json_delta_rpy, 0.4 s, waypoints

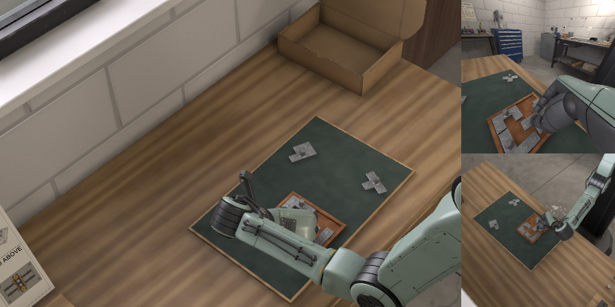R 527 -100 64, 28 -44 -85, -83 -55 1, 0, tips 20 43 149, 22 70 150, 8 55 76, -14 52 67. Base. Camera -140 700 1479, 49 -45 -74, -71 -70 -5

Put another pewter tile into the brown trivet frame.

{"arm": {"position": {"x": -0.1, "y": 0.7, "z": -16.1}, "rotation": {"roll": 2.1, "pitch": 1.1, "yaw": 4.9}, "thumb": {"thumb_x": 2.4, "thumb_y": 16.2, "thumb_z": -5.1}, "index": {"index_x": 2.5, "index_y": -15.8, "index_z": -5.4}, "middle": {"middle_x": 0.0, "middle_y": 0.0, "middle_z": -0.1}, "ring": {"ring_x": 0.0, "ring_y": 0.0, "ring_z": -0.1}}, "base": {"forward": 0.1, "left": 0.0, "turn_left": 0.0}}
